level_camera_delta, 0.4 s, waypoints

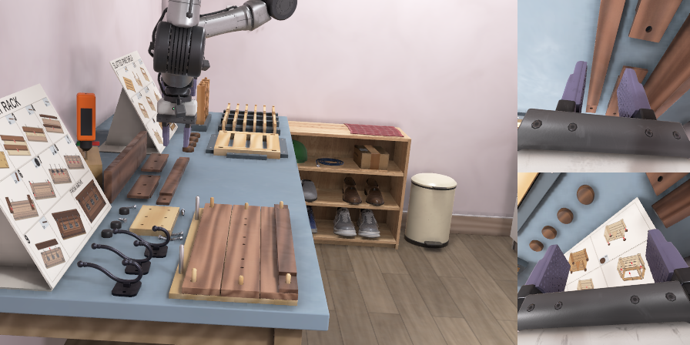R -218 283 1949, 0 100 0, -50 0 -87, 94. L -188 360 1644, 0 100 0, -100 0 0, 39. Base. Camera 462, 2 25 97, 100 -6 0

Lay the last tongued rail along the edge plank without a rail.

R500500500 L499587500500500500500 B500500500
